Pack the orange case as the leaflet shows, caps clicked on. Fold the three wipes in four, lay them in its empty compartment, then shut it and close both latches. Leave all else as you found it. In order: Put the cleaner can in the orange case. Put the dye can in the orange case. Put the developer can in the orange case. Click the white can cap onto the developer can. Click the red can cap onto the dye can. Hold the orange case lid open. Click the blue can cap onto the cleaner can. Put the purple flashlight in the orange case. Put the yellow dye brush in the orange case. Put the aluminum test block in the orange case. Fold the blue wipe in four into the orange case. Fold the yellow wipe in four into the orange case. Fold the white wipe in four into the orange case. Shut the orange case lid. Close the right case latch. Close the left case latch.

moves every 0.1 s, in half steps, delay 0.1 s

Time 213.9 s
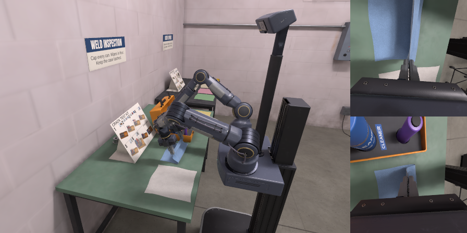C524 R511688568535594501590467472002e541570565 L495688518534594501590467472002e501589456

R473518510501500492500 L474518508501500490500
R476520508501500490500 L476522507499500491500
R478522507501498490500 L478522507499498491500
R481526506501498492500 L481524506501498492500
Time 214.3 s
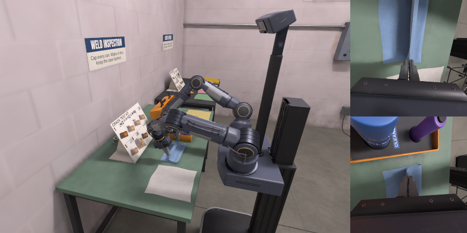C524 R505692570541591502588461472002e534580565 L489692520542591502588461472002e499599459

R483528505501500492500 L482526504501500492500
R486528504501500492500 L485528505501500492500
R490526505501500492500 L490526505501500492500
R495516502500500494500 L496516501500500494500
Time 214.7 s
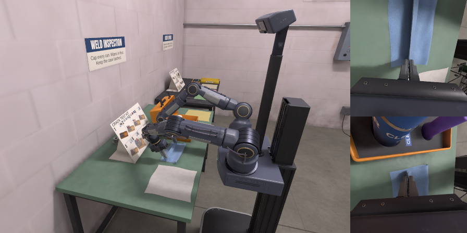C524 R501698571547588502585456473002e529590564 L485698521547588502585455473002e499609463

hold
hold
hold
R500492500500500500520 L498492499500500500520
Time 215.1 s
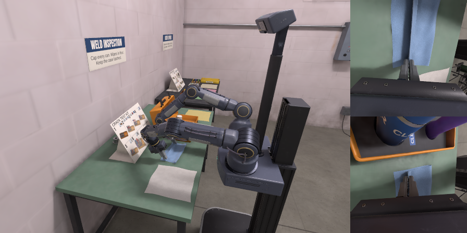C524 R500700572549587502584453473002e528594563 L484700522549587502584453473002e499613465

R497486501500500500538 L496486501500500500538
R496482501 L497482501
R498480499 L498482499
R498478499 L500480500
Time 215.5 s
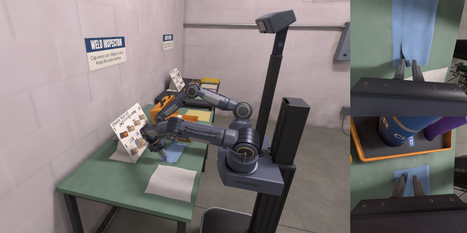C524 R499697572549587502584453473028e528593563 L483697522549587502584453473024e499612465

R500476500 L500476500
R501470498 L501470496
R501468496e507484505 L500466494
R501478496 L501476496
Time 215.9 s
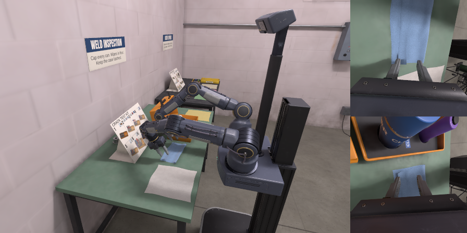C524 R499692572549587502584453473040e529590563 L483692522549587502584453473040e499609465

hold
L503500499
hold
hold
hold
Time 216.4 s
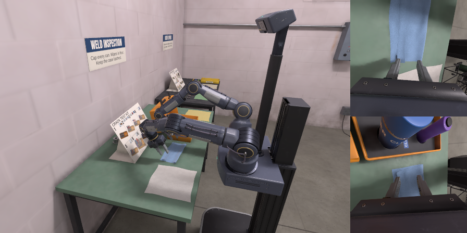C524 R499690572549587502584453473040e530588564 L483690522549587502584453473040e499607464

R515502495499500515497 L515502495499500515497
R529506491500502530500 L528506493498502529495e503442473
R536504489501502534500 L536504489500504536500e507434475
R534504489501502534500 L533504491501502534500
